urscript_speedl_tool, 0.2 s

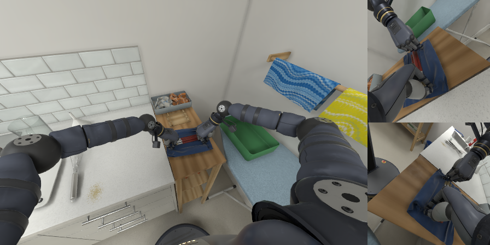R 115 584 419, 10 99 4, -94 10 -33, 0, tips 14 41 125, 17 52 126, 7 44 66, -10 40 58, -21 40 53. L -68 584 383, -9 99 -4, -94 -10 -34, 0, tips 12 -41 125, 16 -53 126, 6 -44 65, -10 -41 58, -21 -40 53. Base. Head -20 46. Camera 1510, 0 72 70, 100 0 0

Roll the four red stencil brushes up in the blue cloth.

speedl(in_tool([0.000, -0.001, -0.004, 0.00, 0.00, 0.00]), a=5) # right
rq_move(255) # right
set_thumb([0.000, 0.000, 0.000]) # right
set_index([0.000, 0.000, 0.000]) # right
set_middle([0.000, 0.000, -0.010]) # right
set_ring([0.000, 0.000, 0.000]) # right
set_little([-0.002, 0.005, -0.007]) # right
speedl(in_tool([0.005, 0.001, -0.005, 0.00, 0.00, 0.00]), a=5) # left
rq_move(255) # left
set_thumb([0.000, 0.000, 0.000]) # left
set_index([0.000, 0.000, 0.000]) # left
set_middle([0.000, -0.005, -0.005]) # left
set_ring([-0.005, -0.004, -0.007]) # left
set_little([-0.001, -0.002, -0.007]) # left
set_base([0.000, 0.000, 0.00])
set_head([0.00, 0.00])
